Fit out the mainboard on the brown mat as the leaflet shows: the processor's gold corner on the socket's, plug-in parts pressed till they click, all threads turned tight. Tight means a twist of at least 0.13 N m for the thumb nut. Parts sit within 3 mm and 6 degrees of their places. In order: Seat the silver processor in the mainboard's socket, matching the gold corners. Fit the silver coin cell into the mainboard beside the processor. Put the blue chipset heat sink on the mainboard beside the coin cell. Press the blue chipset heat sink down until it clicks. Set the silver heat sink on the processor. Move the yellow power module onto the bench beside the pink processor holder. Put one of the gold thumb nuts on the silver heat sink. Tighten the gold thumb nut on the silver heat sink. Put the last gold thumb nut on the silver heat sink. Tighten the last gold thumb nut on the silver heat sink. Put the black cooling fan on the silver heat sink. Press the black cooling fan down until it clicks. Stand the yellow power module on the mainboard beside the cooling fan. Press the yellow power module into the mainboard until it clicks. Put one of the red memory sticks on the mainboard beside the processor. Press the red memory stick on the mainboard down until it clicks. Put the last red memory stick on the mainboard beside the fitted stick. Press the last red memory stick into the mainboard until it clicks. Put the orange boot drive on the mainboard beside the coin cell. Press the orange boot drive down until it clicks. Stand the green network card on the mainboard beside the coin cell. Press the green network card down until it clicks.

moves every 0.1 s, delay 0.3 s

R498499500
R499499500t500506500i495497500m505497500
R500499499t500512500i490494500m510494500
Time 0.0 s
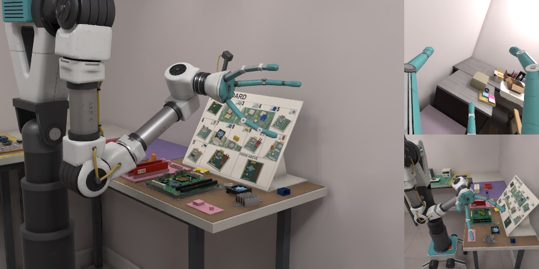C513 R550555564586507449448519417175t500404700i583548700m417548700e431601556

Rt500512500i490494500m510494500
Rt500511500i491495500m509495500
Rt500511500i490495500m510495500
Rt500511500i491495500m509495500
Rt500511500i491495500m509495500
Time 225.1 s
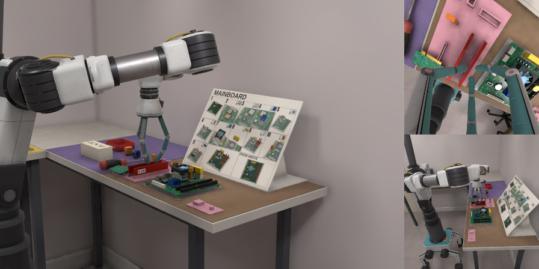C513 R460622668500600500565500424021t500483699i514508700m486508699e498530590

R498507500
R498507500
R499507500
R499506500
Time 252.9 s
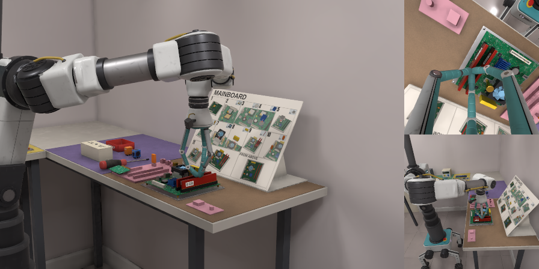C513 R500623631501600500436500576000t500496699i505503698m495503698e500529545

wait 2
R499499499
R498488501500499501500
R493479509500494501500
R485472521500486500500t500538479i455473470m544473470e500485515
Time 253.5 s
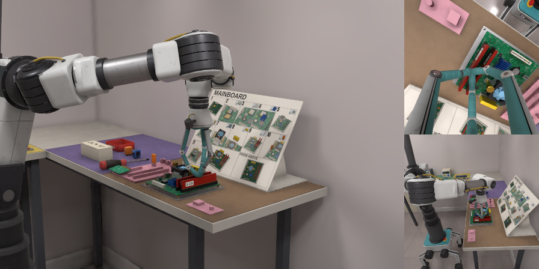C513 R500623631501600500436500576000t500498698i504503697m497503697e500530545

R475476537500475500500t500525487i467480481m532480481
R467486550500466500500t500501497i493495496m506495496
R463495559500460500500t500483501i512506501m487506501
R460499562500458500500t500482502i514508502m485508502
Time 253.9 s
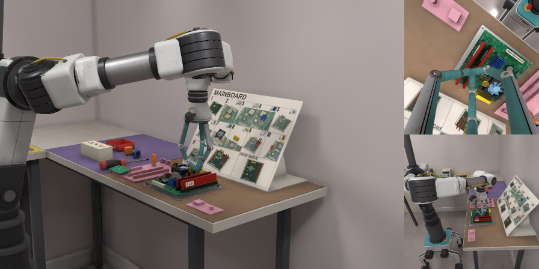C513 R498618634500600500429500571000t500498698i504503698m497504697e500528546

R459500562500457500500t500486502i513508502e498497566
R459500563501457500500
R460500563501456500500
R459501563501456500500
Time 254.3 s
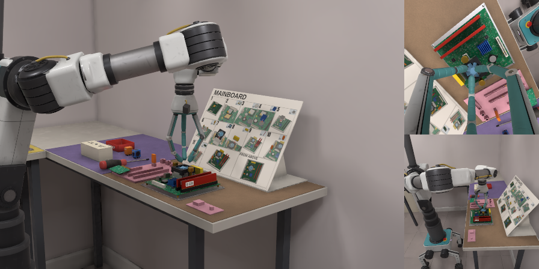C513 R487616652500600500407500536024t500481699i515509699m484509699e500524564

R460501563501456500500
R460501562501457500500
R461500560501459500500
R464501555501462500500e478509555
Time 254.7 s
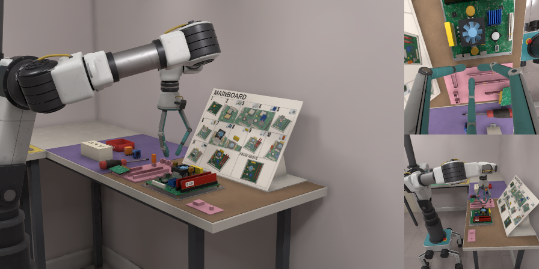C513 R475617672500600500401500488030t500479700i518511699m481511700e498524586

R471503543501470500500
R480507529501479500500
R488506516
hold
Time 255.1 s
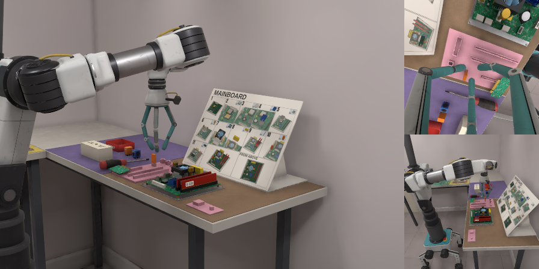C513 R463617690500600500415500447030t500479700i518511699m481511700e491527605

hold
R498500500500499500500
hold
R499499500
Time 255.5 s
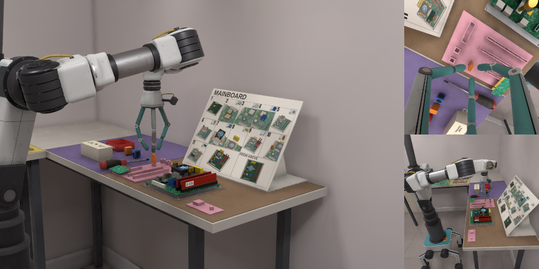C513 R459619696500600500423500436030t500479700i518511699m481511700e488529613

hold
R499499500
R498501500500500499500
R498504499
R498506499
R499506499
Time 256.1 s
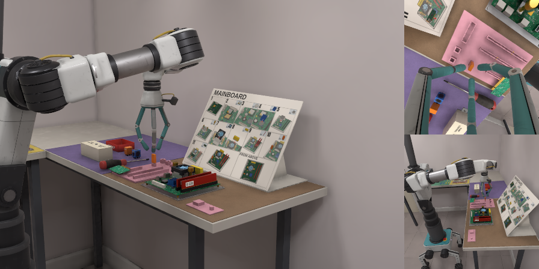C513 R459619696500600500424500435030t500479700i518511699m481511700e488529613

R499506500
R499506500
R499507500
R499507500
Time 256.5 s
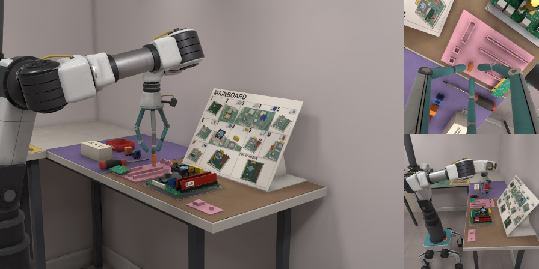C513 R459621696500600500424500435030t500479700i518511699m481511700e488529613

R499507500
R499506500
R499506500
R498506500
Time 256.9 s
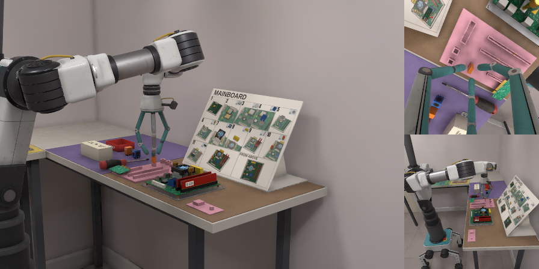C513 R459623696500600500424500435030t500479700i518511699m481511700e488531613

hold
hold
hold
hold
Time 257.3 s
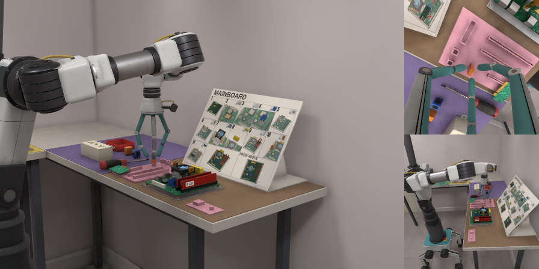C513 R459625696500600500424500435030t500479700i518511699m481511700e488532614

Rt500503500i498499500m502499500
Rt500508500i493496500m507496500
Rt500502499i498499499m502499499
Rt500507498i491495497m509495497
Rt500504500i497498500m503498500
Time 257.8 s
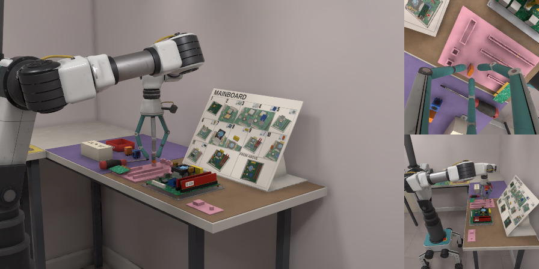C513 R459626696500600500424500435029t500479700i518511699m482511700e488532614

Rt500502501i498499501m502499501
Rt500499501i502501501
Rt500505498i493496497m507496497
Rt500514495i483490493m517490493
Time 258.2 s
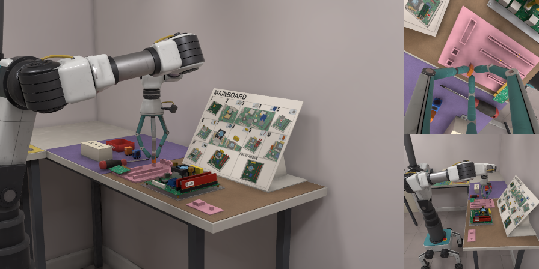C513 R459626696500600500424500435013t500487698i511506698m489507698e488532614

Rt500517494i481488492m520488492
R499499500t500516494i488490494m515489493
Ri486490494m514490494
hold
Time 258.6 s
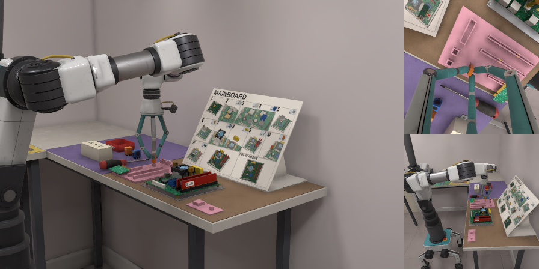C513 R459626696500600500424500435007t500488699i506506697m493506698e488532614

hold
R499489499
R499479496
R501475482
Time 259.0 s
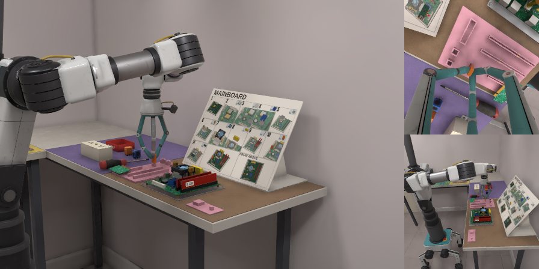C513 R459626696500600500424500435004t500489698i504505697m495505697e488532614

R504478465
R508485446t500515495i487489493m514489493
R511491432
R511495424e523492431
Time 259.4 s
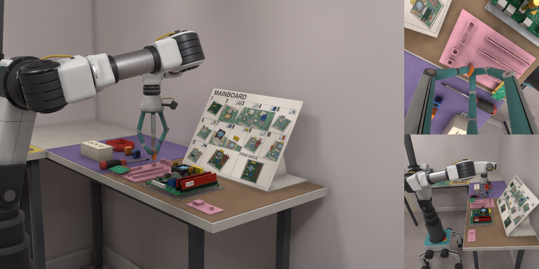C513 R459622694500600500424500435004t500489698i504505697m495505697e489530612

R511497421e520494427
R510497425
R508498433
R506503451
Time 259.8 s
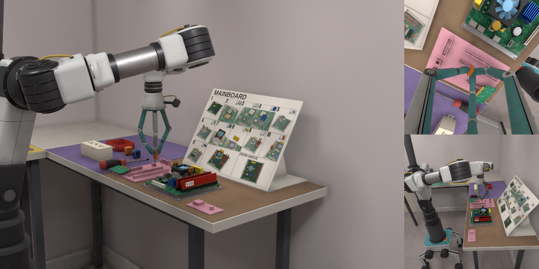C513 R463618675501600501424501435004t500488698i504505697m495505697e496526594

R503509469
R500509485
hold
hold
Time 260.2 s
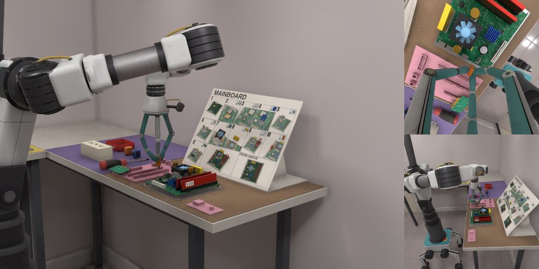C513 R467618654500600501424501435004t500488698i504505697m495505697e500526574

hold
hold
hold
R499501500499500499500
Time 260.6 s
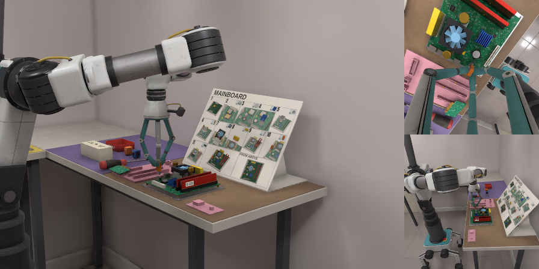C513 R467621650500600500424500435004t500488698i504505697m495505697e501527570

R499503501499499499500
R498505501499498498500
R498506501
R498506500m513488493
R498506500
R499506500
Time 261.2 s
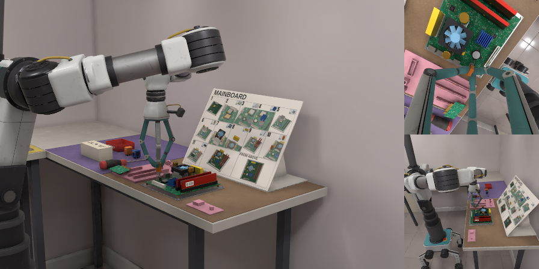C513 R467622650501600499424500435004t500488698i504505697m495505697e501527572

R499506500m514490493
R499504500
hold
hold
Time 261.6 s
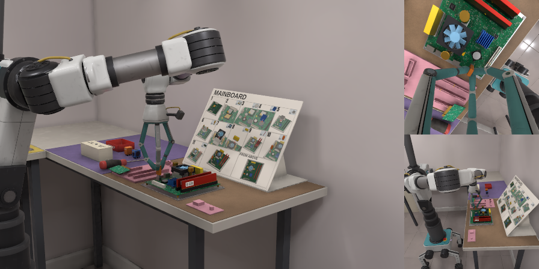C513 R467624650502600499425501434004t500488698i504505697m495505697e501528573

Rt500512496i490492495m510492495
Rt500504499i497497499m504497499
Rt500499500i501500500m499500500
Rt500499500i501500500m499500500
Rt500498500i501500500m498501500
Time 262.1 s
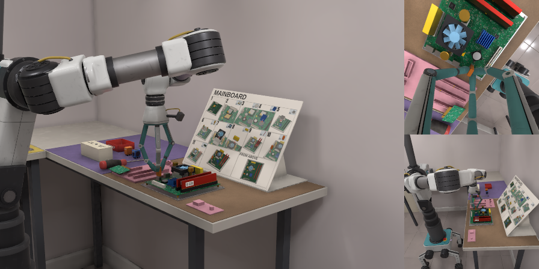C513 R467625650502600499425501434004t500488698i504505697m495505697e501529573

Rt500498500i502501500m498501500
Rt500495500i506503500m493503500
Rt500495500i508503501m492503501
Rt500497501i507502502m493502502
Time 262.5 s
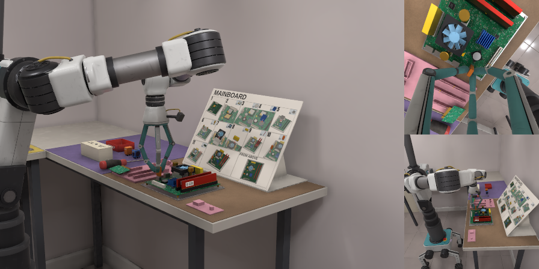C513 R467625650502600499425501434008t500486699i506506697m494507698e501529573

Ri505501502
R499498500m498500500
R499492500m499500500
R499486500i501500500m499500500
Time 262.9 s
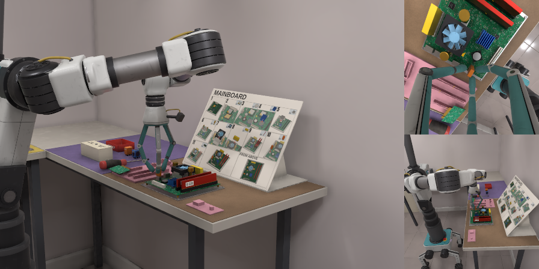C513 R467625650502600499425501434022t500481699i513509698m486510699e501529573

R498481500
R499481500t500503500i498498500m502499500
R501486502501501501500t500506500i496498500m504498500e499494493
R504491503501502502500i496498500
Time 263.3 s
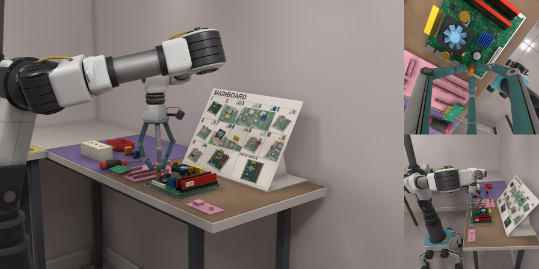C513 R467623650502600499425501434025t500481700i516510699m484510699e501528572

Rt500506500i496498500m504497500
R502499502t500506500i496498500m504497500
R500502501500501500500t500506500i496498500
R499505501t500506500i496498500m504498500
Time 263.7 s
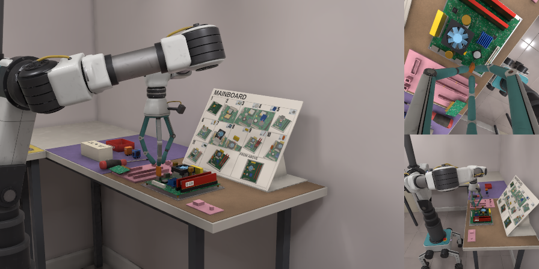C513 R468619650501600500424501435016t500487700i512507699m487508699e501526571

R499507500t500506500i496497500m504498500
R499508500i496497500m504498500
R499508500i496497500m504497500
R499510500i496497500m504498500
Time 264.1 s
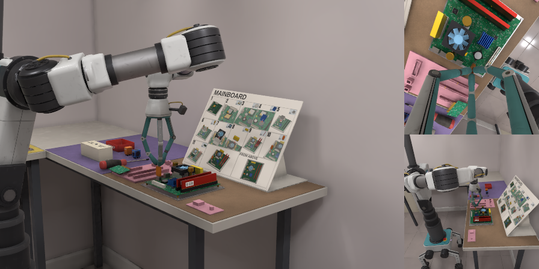C513 R469620651500600500423500436003t500495700i508505699m492505699e501526571

R499513499m504498500
R499515499t500507497i496498499m504498499
Ri496498499
hold
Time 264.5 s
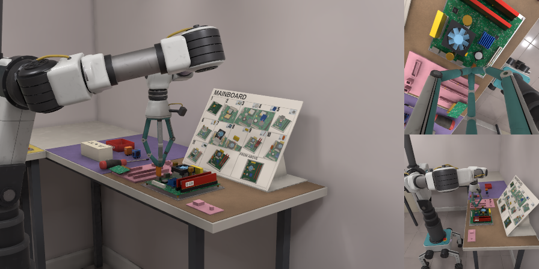C513 R469621651501600500423501436000t500494701i505502699m495502699e501527571

hold
hold
R499502499t500505498i496499500m503500500
R499492499499499500500t500499499i500501501m499502501
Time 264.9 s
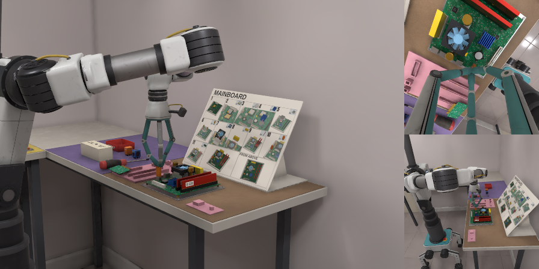C513 R468621651501600501423501436000t500495700i506502697m495502697e501527571

R496482501499493499500t500493499i505504502m495505502
R491474504499486499500t500495500i503502502m496503502
R485477509499476497500t500492500i507504501m493504501
R481489512498467496500t500489500i509506500m490505500e496491521
R478499515497461496500t500486500i513508500m487507500e496495528
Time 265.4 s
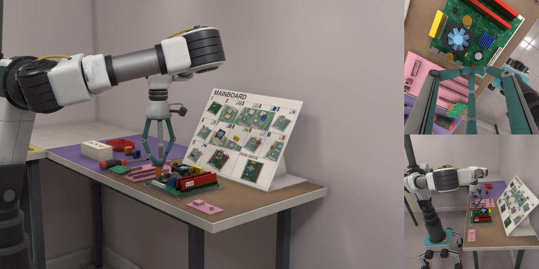C513 R469620651500600499424500435002t500493699i507504699m493504699e501527571

R477502516497458496500t500484500i515508500m486508500e495497530
R477504516496457496500t500484500i515508500m485508500e494498532
R477504516496457496500t500485500i514508500m486508500
R477505516495457497500
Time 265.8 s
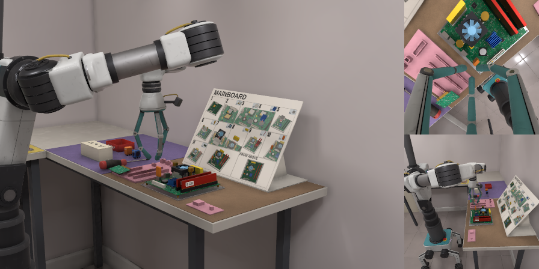C513 R464615654504600499448501415029t500479699i517510700m482510700e499524578

R477505516495458497500
R477505516494458497500
R477505516494458497500
R477505516493457497500
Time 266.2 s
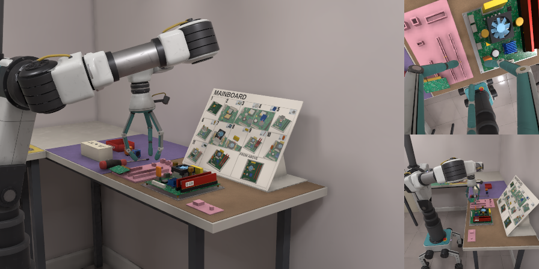C513 R458617659509600497492498400067t500460700i535520700m465520700e497523588

R476505515492457498500e487501532
R476505515492457498500
R477505516491458498500
R477505516491458498500
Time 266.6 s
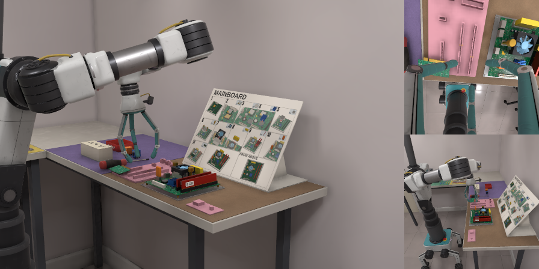C513 R451618664514599496537491408070t500459700i536521700m464521700e493524599

R477505516490458498500
R477505516490458498500
R477505515490458498500
R478505515489460499500
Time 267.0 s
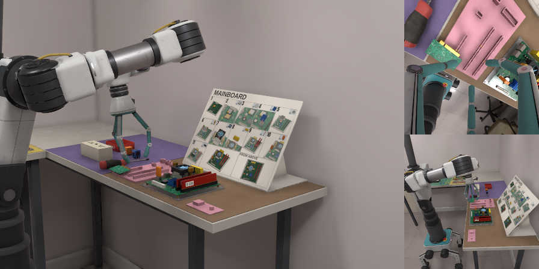C513 R444620669519598494574482436070t500459700i536521700m464521700e488524610

R479505514489462499500e481504527
R483507511491470499500e484505522
R488509508494479500500e489505515
R493507505497488500500
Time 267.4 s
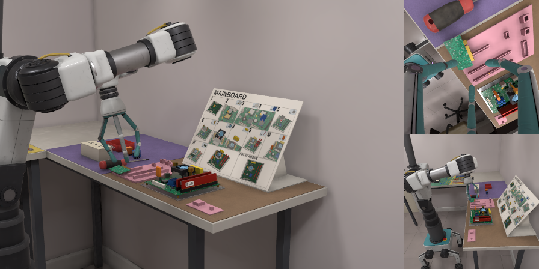C513 R438622673524597493594475477070t500459700i536521700m464521700e482525620

R496504502
hold
hold
hold
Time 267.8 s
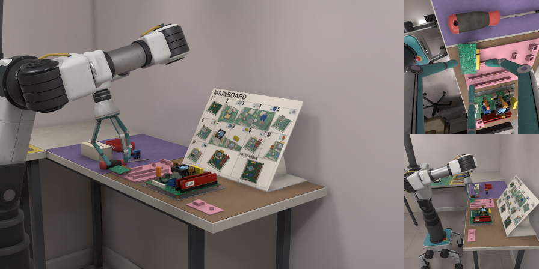C513 R434624676526596491596474506070t500459700i536521700m464521700e477527626

hold
R499500500
R499501500
R500504500
R500505500500499500500
R500506500
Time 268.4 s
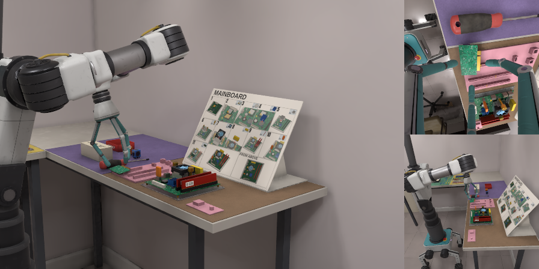C513 R434625677527596492596474508070t500459700i536521700m464521700e477527626

R500506500
R499507499
R499507500
R499507500500500499500
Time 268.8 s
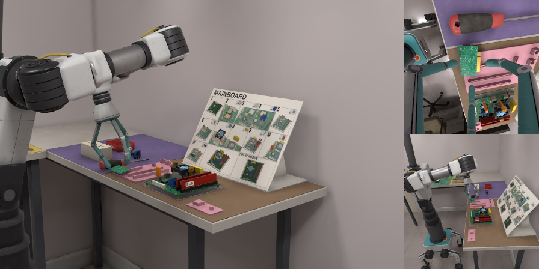C513 R434626677527596492596474508070t500459700i536521700m464521700e477528626

R499507500
R499506500
R498506500
R498506500
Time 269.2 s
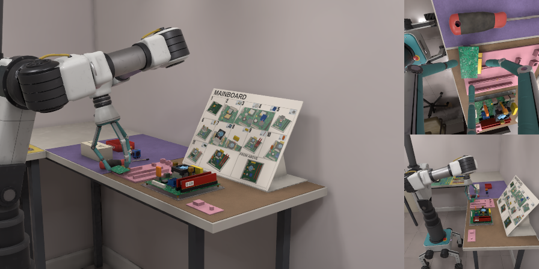C513 R434629676527596492596474509070t500459700i536521700m464521700e477529627

hold
R499502500
hold
hold
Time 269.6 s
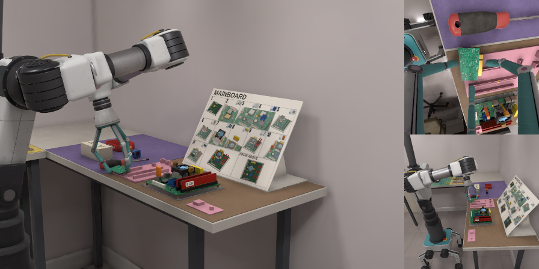C513 R434631676527596492596473508070t500459700i536521700m464521700e477530628

hold
R498500501t500505500i495497500m504497500
hold
Rt500505500m505497500
R498500501t500505500i495497500m505498500
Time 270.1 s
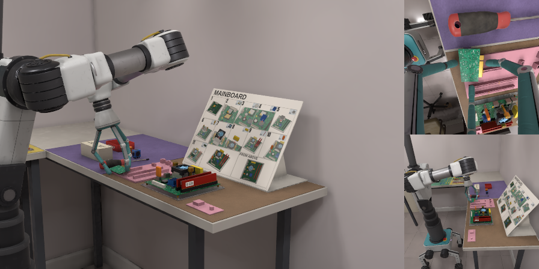C513 R434632676527596492596473509070t500459700i536521700m464521700e477531628

R498500501t500503499i496498499m504498499
Rt500507499i491495498m508496498
Rt500507498i491494497m507496498
Rt500508499i492493499m507496499
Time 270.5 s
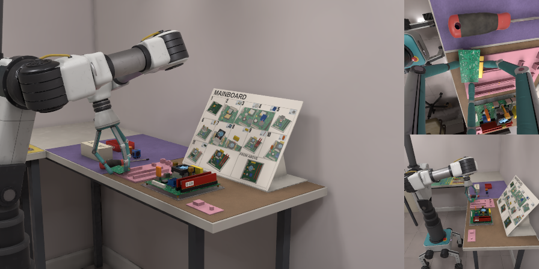C513 R434632677527596492596473509057t500465700i530518700m470517700e477531628

Rt500507499i495497499
Rt500505500i498499500
Rt500504500i499500500m501499500
Rt500503500i501500501
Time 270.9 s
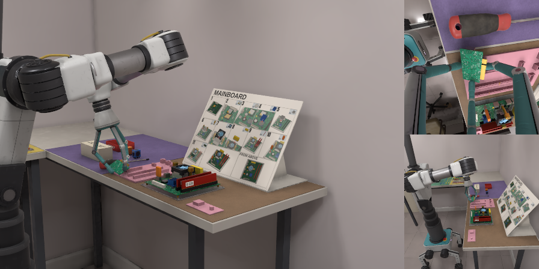C513 R434632677527596492596473509041t500470699i522512698m477514698e477531628

Rt500502500i502501501m500499501
R498500499m499500501
R497499497
R495499495
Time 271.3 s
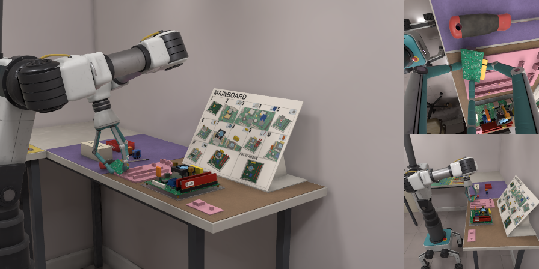C513 R434632677527596492596474509041t500471699i522512698m477514698e477531628

R494499493
R494499493t500497500i503502500m497502500
R494499494i504502500
R495499496499500501500t500495500i506503500m495503500
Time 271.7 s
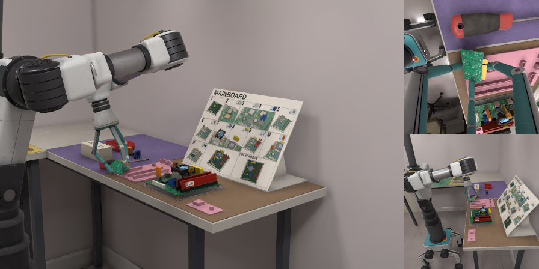C513 R433632676527596492596473509041t500472699i523513699m477514699e477531628

R497499498498500502500t500492500i508505500m492504500
Rt500489500i510506500m490505500
R499500501498500503500m492504500
R499500501498500503500
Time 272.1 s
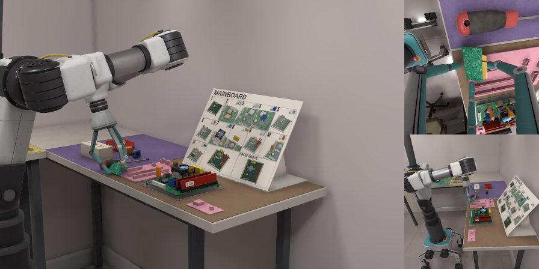C513 R432632674527596492596474509052t500468699i528516699m472516699e477531628

R500500501498500503500
R500500501498500502500
R500499501498500502500
hold
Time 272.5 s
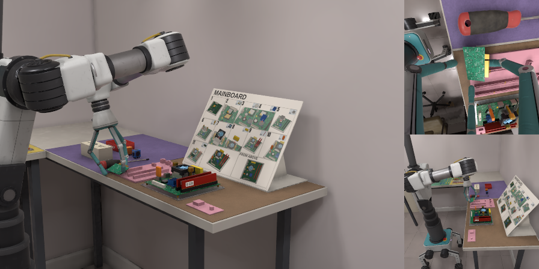C513 R432632674524597489597477509071t500458699i536521699m463521699e477532627

R499499500499500501500
hold
hold
R500499502
